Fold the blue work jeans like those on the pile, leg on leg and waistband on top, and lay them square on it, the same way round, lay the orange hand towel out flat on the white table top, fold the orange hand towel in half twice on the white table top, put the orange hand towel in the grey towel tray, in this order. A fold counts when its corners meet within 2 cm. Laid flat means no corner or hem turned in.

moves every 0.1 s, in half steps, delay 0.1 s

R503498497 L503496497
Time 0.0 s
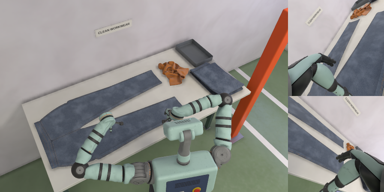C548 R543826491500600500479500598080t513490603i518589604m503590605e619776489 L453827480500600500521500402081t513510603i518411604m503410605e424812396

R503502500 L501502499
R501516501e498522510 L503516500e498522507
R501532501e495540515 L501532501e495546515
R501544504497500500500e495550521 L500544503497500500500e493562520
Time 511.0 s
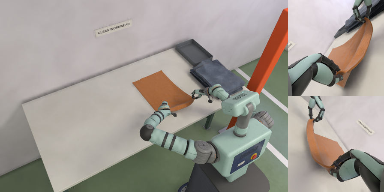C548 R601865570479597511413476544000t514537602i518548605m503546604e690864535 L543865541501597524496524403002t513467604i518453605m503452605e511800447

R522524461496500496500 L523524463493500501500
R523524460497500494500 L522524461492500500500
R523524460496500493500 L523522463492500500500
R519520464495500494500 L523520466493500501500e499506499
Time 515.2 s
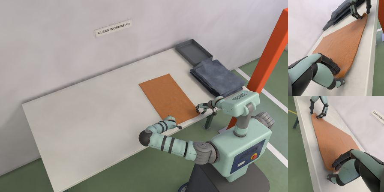C548 R613884553493600504411493545021t513523604i517556605m503557605e701872524 L552884523501600507496507400020t513477605i518445605m503443605e509809444

R504496496497500494500t500495500i500504500m500504500 L502496496494500500500t500505500i500495500m500496500
R506498497499500496500t500497500i500502500m500501500 L502496496t500502500i500498500m500499500
R506498497499500496500t500495500i500505500m500503500 L502496493496500501500t500506500i500494500m500495500
R504496496499500496500t500497500i500502500m500502500 L500496492496500501500t500502500i500498500m500499500
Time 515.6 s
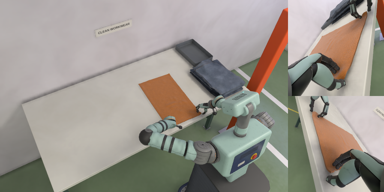C548 R614884552497600502411497545029t513519604i517560605m503561605e701871525 L552884522501600504496504400027t512480605i518441605m503440605e510807445

R506496495497500497500t500494500i500505500m500506500 L500496494494500500500t500507500i500494500m500494500
R506496495497500497500t500497500i500502500m500502500 L500496494t500502500i500499500m500499500
R506496497499500496500t500494500i500506500m500505500 L502496493496500501500t500507500i500494500m500494500
R506496497499500496500 L502496493496500501500
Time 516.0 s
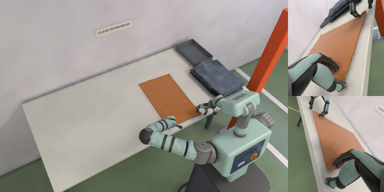C548 R615884552500600500411500545038t512514604i518564605m503565605e701871526 L552884520500600500496500400037t512485605i518436605m503436605e510806445

L502496496497500500500
hold
hold
hold
R500488497 L501490499
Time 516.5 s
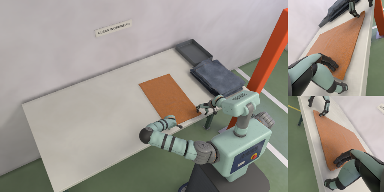C548 R616884552501600500411501545045t512510604i518568605m503568605e701870527 L552884520500600499496499400045t512490605i518432605m503432605e510805445

R500480497 L501480499
R501478499 L501478499
R501478499 L501478499
R501476499e490496509 L501476499e501480501
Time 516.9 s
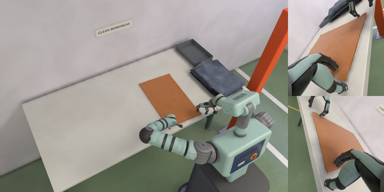C548 R616881551501600500411501545045t512510604i518569605m503568605e701869528 L552881520500600499496499400046t512490605i518432605m503432605e510803445

R501476499 L501478499e503480503
R500478500 L501478499
R501480499 L501478499
R501486499
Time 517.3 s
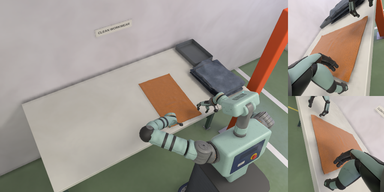C548 R616876552501600500411501545045t512510604i518569605m503568605e699868531 L552877520500600499496499400046t512490605i518432605m503432605e510799444

L501494499
hold
hold
hold
hold
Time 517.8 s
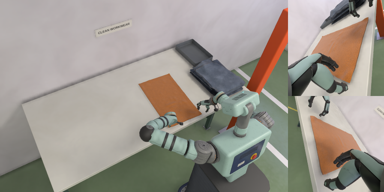C548 R616875552501600500411501545045t512510604i518569605m503568605e699867532 L552875520500600499496499400046t512490605i518432605m503432605e510798444

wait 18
R499496499500504500500 L501496499500498500500
R496496496501508501500t500501500i500499500m500499500 L503496500503494500500t501499500i500501500m500501500
R493498495503512503500 L506498500503490500500
R490500495503518503500t500502500i500498500m500498500 L507500502503488500500t500498500m501500500
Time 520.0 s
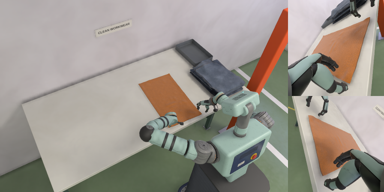C548 R615875551501600500413501549045t512511604i518568605m503568605e699867531 L553875520500600500499500400045t513490605i518432605m503432605e510798444

R487500495503522503500t501505500i500498500 L507502505504484502500i500501500m500501500
R487502495503524503500t500502500i500498500 L508504503506482500500
R489504497504526504500t500503500i500498500m500498500 L508504503506482500500t500495500i500503500m500502500
R490506495504526504500t500500501 L506506503504480502500t500498500i500502500m500502500
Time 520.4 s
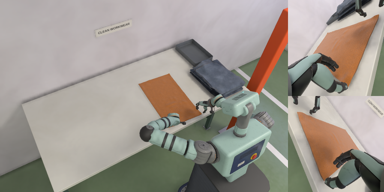C548 R612876551499600502423498564040t513514604i518566605m503566605e695869530 L554876521500600503511503401043t512488605i518433605m503433605e510801446

R493508495504524504500t500504500i500498500 L506508503504480502500t500495500i500503500
R493510495504524504500t500499500i501500500 L506508503507482502500t500499500i500501500m500502500
R494510497504526502500t500500499i500499500m500499500 L504510502507482502500t500496500i500502500
R496510498503524503500t500499500i500499500 L503512500506482500500t500501500i500501500
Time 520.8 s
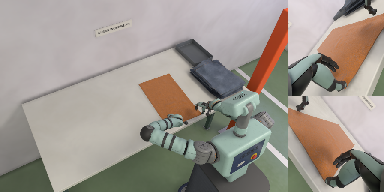C548 R610879550496600505437493577037t513515604i518565605m503565605e691873525 L555879522498600507526507404036t513484605i518436605m503435605e511805450

R499512499503518503500m500499500 L503514500503486500500m500501500
R501516499504512502500 L501514499501492501500
R501518499 L501516499
R500516500500500500500 L501516499
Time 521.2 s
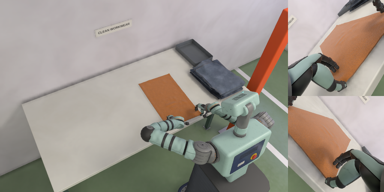C548 R609882551495600508447491584037t513515604i518564605m503564605e689876521 L555882523498600508534509406036t512485605i518437605m503436605e512810452

R500512500 L501514499
R501508499 L501510499
R501506499
hold
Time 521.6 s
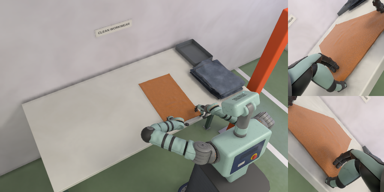C548 R609885550495600508447491584035t513516604i518564605m503564605e690876521 L555885522497600508534509406035t512484605i518437605m503436605e512812452

hold
R503504500t500501500i500498500m500498500 Lt501500500
R503504497501500501500t500505500i500496500 L501504499503498500500t501495500i500503500m500502500
R503504497504500502500t501512498i500492499m500496499 L502504496504498502500t501488498i500508499m500504499
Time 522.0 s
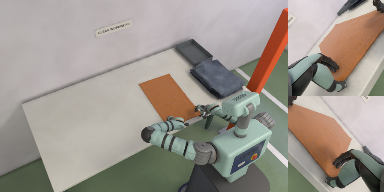C548 R609885550495600507447491584034t513517604i518563605m503563605e690876521 L555885522498600508534509407035t512484604i518437605m503436605e512812452

R503504497504500502500t501519496i500488497m500493498 L502504496504500502500t502481496i500512498m500506499
R503504497503500503500t501519495i500489497m500493498 L502504496504500502500t502481495i500511497m500507498
R503500497503500503500i500491498m500493499 L502502496t501486496i500509498m500506499
R503498494504500502500t501507498m500495500 L505500493503500503500i500507498m500505499
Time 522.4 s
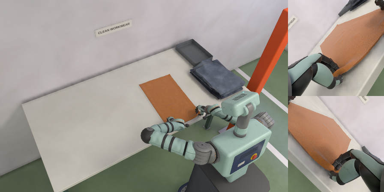C548 R610885550494599509447489584008t514533601i518552603m503557603e692876521 L555885522497599511535511407009t514467601i518448603m504443604e512814452

R505498493i499495499m500496500 L505498493m500504500e501498501
R505498493501500501500t501506499i499494499m500496500 L503498492503500500500t500495499i499506499m500504500e501500499
R503500494503500503500i499493498m500496499 Lt500494499i499506499e500502497
R504500496t501507498i500492498m500496499 L503500494503500500500t500493498i499508498m500504499
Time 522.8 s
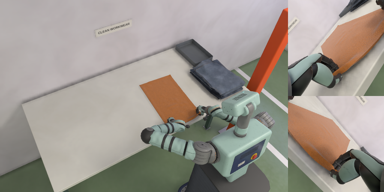C548 R610885549493599512447486584004t514535601i517551604m503552604e693876520 L555885521496599513535514407004t514465601i517449604m503447604e512814451

R504500496503500500500t501507498m500496500 L503500494t501492497m500505499
Rt501508497i500491497m500496499 L503500494501500501500t501492497i500509497m500505499
R503500494t501509497m500496499
R503500494500500500500i499490497 L500500494t501491497i500509497m500505499
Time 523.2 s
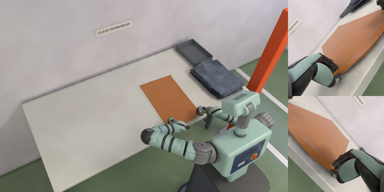C548 R610885549492599513447484584002t514536601i518551604m503550604e694876519 L556885520495599515535516408003t514465601i517450604m503448604e512815451

R503500494 L502500493i500510497
R504500496m500496499 L503500494500500500500
R504502496t501510496i500489496 L503500494t501490496m500505498
R504502496 Lm500506498
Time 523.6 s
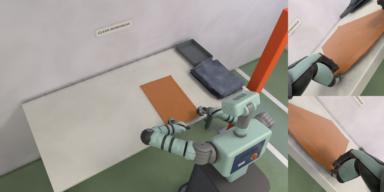C548 R611885548492599514448484584001t513536602i517550604m503549604e695876519 L556885520495599515535516408003t514465602i518450604m503449605e512815450

L502502496
R503502497 L502502496i499510496
hold
hold
hold
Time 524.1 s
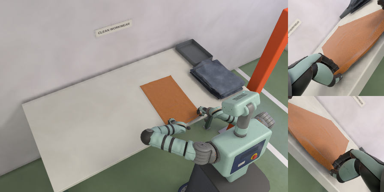C548 R611885547492599514448484584001t514536602i518550604m503549604e695877518 L556885519495599515534516408002t514465602i517450604m503449604e512815450

Lm501505498
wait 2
R500494500501500501500 L499494499500500500500
R500484503 L499484501503500500500
R498474507504500502500m501496499 L497474506504500502500
R495464510506500503500 L495464510506500503500
R494458514506500503500 L494458514506500503500
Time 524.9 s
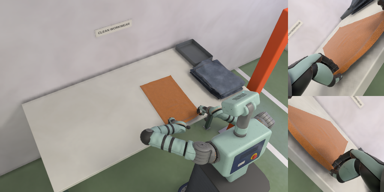C548 R611882548491598515448482583001t514536602i518550604m503548604e694876519 L556882520494598517534518408002t514465602i517450604m504450604e511814449

R492456518506500503500 L492456518507500502500e500470503
R490456522506500503500t501511496i499489497 L490456522507500502500e500470503
R489456526506500503500 L489456526504500502500
R489458529506500503500i499489496 L487456531504500502500
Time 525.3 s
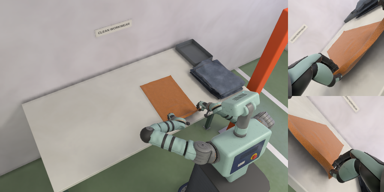C548 R609873553488597519448478582000t514536602i518550605m504548604e689875522 L554873524493597522534523409002t514464602i517450604m504450604e511808449

R486460529504500504500t501512495i499488495m500496498e482478530 L484460530506500503500
R486460532504500504500m500495498 L484460530506500503500
R486462532504500502500 L486460532504500502500
R484462533504500502500 L486464532503500500500
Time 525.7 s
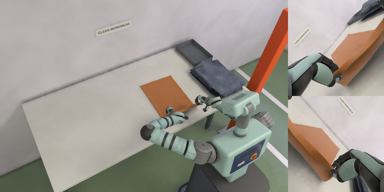C548 R606866559486597522449474582000t514536602i518549605m504548604e685871528 L550866531491597524534526409002t514464602i517450604m504450604e512803450

R484462533 L484464533
R486462535 L484462533
R486464535 L484462536501500501500
R484466536 L484464536e510482517
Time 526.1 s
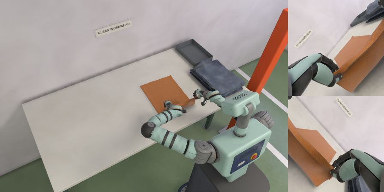C548 R601857568486596523449472581000t514536602i518549605m504547604e679866534 L546857540491596526534527410002t514464602i517450604m504450604e513799451

R484466536 L484466536e512482519
R484468536 L483470537e510486517
R483472537 L481474539
R482478540 L481478539500500500500
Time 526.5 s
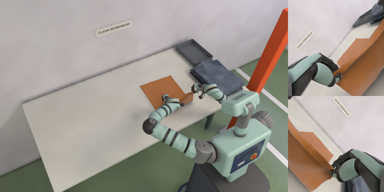C548 R597850577486596523449473581000t514536602i518549605m504547604e674859539 L542850548491596526533528410002t514464602i517450604m504450604e515795455

R481480542500500500500 L482480540
R481482542499500499500 L481482542500500500500
R481484544497500500500 L480484543497500500500
R481486544 L479486546
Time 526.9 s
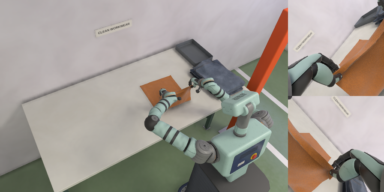C548 R592846586487597522449474582000t514536602i518549605m504547604e670852543 L537846558491596525533527410002t514464602i517450604m504450604e517794460

R480490543499500499500 L478488544499500499500
R480496543497500497500 L480494543499500499500
R481502542497500500500 L481502542496500498500
R482510540497500500500 L482510540496500498500
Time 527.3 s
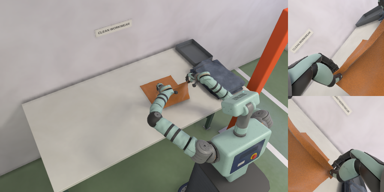C548 R587845597488597520448477582000t514535602i518549605m504547604e665845546 L532845568492597523534524409002t514464602i517450604m504450604e521795466

R482516540497500497500 L481514539496500498500
R483518535497500497500 L483518535496498498500e532520541
R487518528497500497500 L487520528497498500500
R492516521499500499500 L491516519499500501500
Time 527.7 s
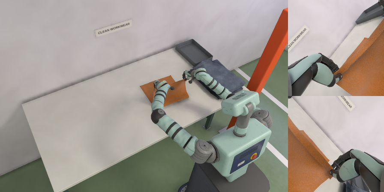C548 R583848606490598516448481583000t514535602i518549605m504547604e660840548 L528849578495598518534519408002t514465602i517450604m504450604e527798475

R495510513500500500500 L494512511499500501500i500511496
R498504504500500500500 L498504504
L501498499
hold
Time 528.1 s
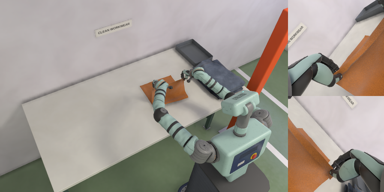C548 R581852610491598515448482583000t514535602i518549605m504547604e658838548 L526852581494598517534518408002t514465602i517450604m504450604e531801478

Lm500505498
hold
hold
R502496496
L502496496
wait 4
L504496496
R504496496 L506496495 B501501500
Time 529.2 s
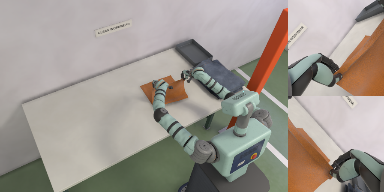C548 R581852609491598515448482583000t514535602i518549605m504547604e658838548 L526852581494598517534518408002t514465602i518450604m504450604e531801478

R507496493 L506496492 B503501500
R507498493 L506498492 B504502500
R509498495 L509498495 B504502500
R510496491 L510498491 B505502500
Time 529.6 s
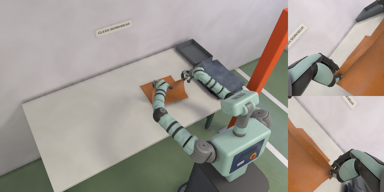C548 R582852609491598515448482583000t514535602i518549605m504547604e658839548 L526852581494598517534518408002t514465602i518450604m504450604e529801478

R515496489 L513496488 B506503500
R516496488 L516496488 B507504500
R516496488e514504504 L515496487 B508504500
R516496488 L515496487 B509504500
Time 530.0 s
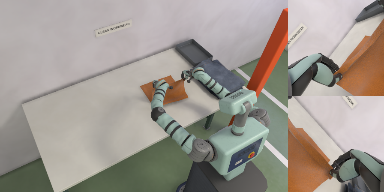C548 R582851609490598515448482583000t514535602i518549605m504547604e658841550 L527852581494598517534518408002t514465602i518450604m504450604e526800479

R518498487 L520498487 B509505500
R522498485 L522498485 B510505500
R522496483 L522496483 B511505500
R523496484 L522496483 B512506500
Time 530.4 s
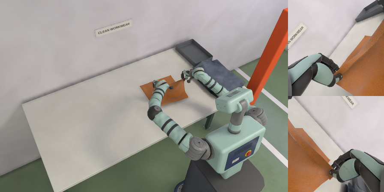C548 R582852609491598515448482583000t514535602i518549605m504547604e659843553 L527852581494598517534518408002t514465602i518450604m504450604e521798480

R523496484 L522498483 B512506500
R522498483 L522498483 B513506500
R526496481 L526496481e501490499 B513507500
R526496481 L526496481 B513507500
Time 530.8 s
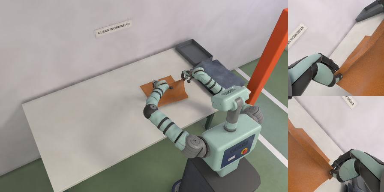C548 R582852609491598516448482583000t514535602i518549605m504547604e658847555 L527852581494598517534518408002t514465602i518450604m504450604e514797482

R528496480 L528496480 B514507500
R528496480 L528498480 B515507500
R526498481 L528498480 B515507500
R528498483 L528498480 B515507500
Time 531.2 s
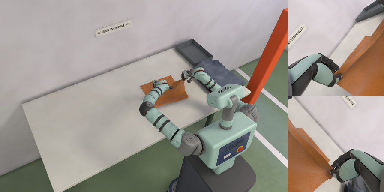C548 R582851609490598516448482583000t514535602i518549605m504547604e658850558 L527852581494598517534518408002t514465602i518450604m504450604e508795485

R528498480 L528496480 B514507500
R529496479 L529496479 B514508500
R529494479 L529496479 B515508500
R528496480 L528496480 B515507500
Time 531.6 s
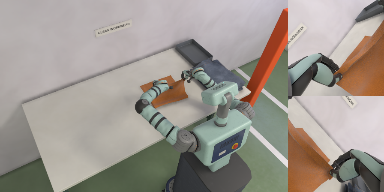C548 R582851609490598516448482583000t514535602i518549605m504547604e657853561 L527852581494598517534518408002t514465602i518450604m504450604e502794488

R526498481 L526498481t500489496 B515507500
R529498482 L528498480 B515507500
R528496480 L528496480 B514507499
R526496481 L528496480e507490505 B514507499
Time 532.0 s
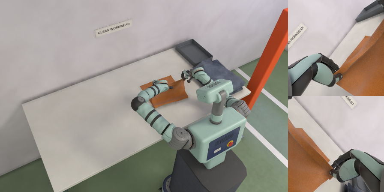C548 R582851610491598516448482583000t514535602i518549605m504547604e656855563 L527852581494598517534518408002t514465602i518450605m504450604e496793493

R526496481 L525498480 B513507500
R525498483 L524498481 B513506500
R524498481 L524496481 B513506500
R523498484 L523496484 B512506500
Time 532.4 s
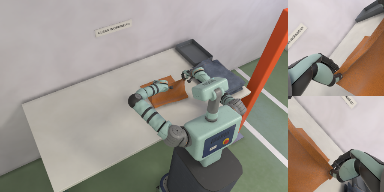C548 R582851610490598516448482583000t514535602i518549605m504547604e656857565 L527852581494598517534518408002t514464602i518450605m504450605e491791497

R521496484 L522498485 B511506500
R521496484 L521498484 B511505500
R519496485 L519496485 B510505500
R518496487 L518496487 B509505500
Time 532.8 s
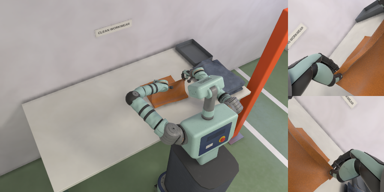C548 R582851610491598516448482583000t514535602i518549605m504547604e655858567 L527852582494598517534518408002t514464602i518450605m504450605e487790501

R515496487 L515496487 B508504500
R515496489 L513496488 B508504500
R515496489 L515498489 B507503500
R510496491 L510498491 B506503500
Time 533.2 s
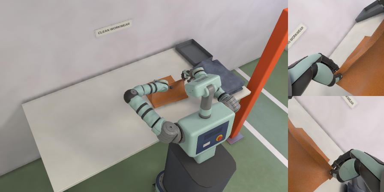C548 R582851610491598516448482583000t514535602i518549605m504547604e655859568 L527851581494598517534518408002t514464602i518450605m504450605e485790504

R509498492 L509496492 B505503500
R506496492 L509496492 B504502500
R506496492 L506498492 B503501500
B502501500
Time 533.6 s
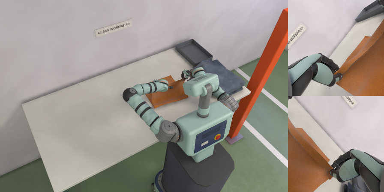C548 R582851610491598515448482583000t514535602i518549605m504547604e654859569 L527852582494598517534518408002t514464602i518450605m504450605e483790506

R503496497 L503496497
hold
hold
hold
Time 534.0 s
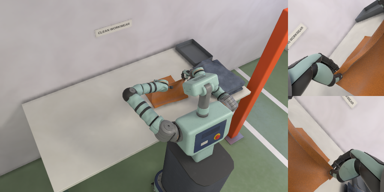C548 R582851610491598515448482583000t514535602i518549605m504547604e654859569 L527852582494598517534518408002t514464602i518450605m504450605e483789506

hold
R497500503 L497502503
R494504505 L495506507
R492510510499500499500 L492510510499500499500
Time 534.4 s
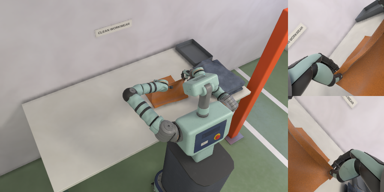C548 R582852610491598515448482583000t514535602i518549605m504547604e654859569 L527852582494598517534518408002t514464602i518450605m504450605e483790507

R489514515 L489514515
R486518521499500499500 L486518521497500500500
R486522523 L486520523
R487522525499500499500 L486522523499500499500
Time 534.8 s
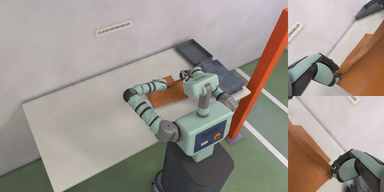C548 R579856615492599514448484584000t514535602i518549605m504547604e652859569 L524856587495599515534515407002t514464602i518450605m504450605e483793508

R487520525497500500500 L486522523499500499500
R486520523497500500500 L485522525
R486522523499500499500 L486522523499500499500
R486522523499500499500 L486522523497500500500
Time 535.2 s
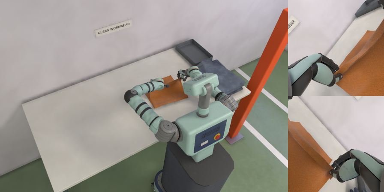C548 R576862621493599511447487584000t514535602i518549605m504547604e650860569 L521862593496599513534514407002t514465602i518450605m504450605e485798510

R486522523499500499500 L486522523497500500500
R486522523499500499500 L485522525
R487522525499500499500 L485522525499500499500
R487522525499500499500 L487522525499500499500
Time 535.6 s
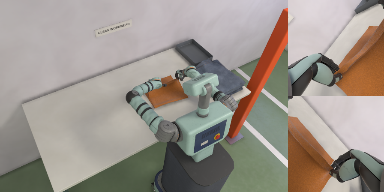C548 R573868627494599509447489584000t514535602i518549605m504547604e647859570 L518868599496599510535511407002t514465602i518450605m504450605e487803513

R487520525499500499500 L487522525497500500500m500505498
R487520525496500498500 L486522523496500498500
R487522525 L489522524
R489518521499500499500 L489520521499500499500t501488495
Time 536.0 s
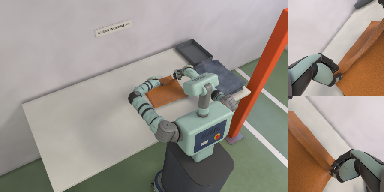C548 R570874633496600506447492584000t514535602i518549605m504547604e643858572 L515874605498600507535507407002t514465602i518450605m503450605e491808516

R491516517499500499500 L491516517
R492510512 L492510512500500500500
R495504507500500500500 L495506507e516506512
R499500501 L499500501500500500500
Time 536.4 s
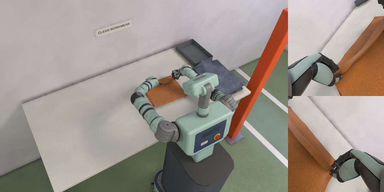C548 R568878637497600505447494584000t514535602i518549605m504547604e639857573 L513878609498600506535506406002t514465602i518450605m503450605e494812518

R500498500 L499496499
hold
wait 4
R500494497 L499496496
hold
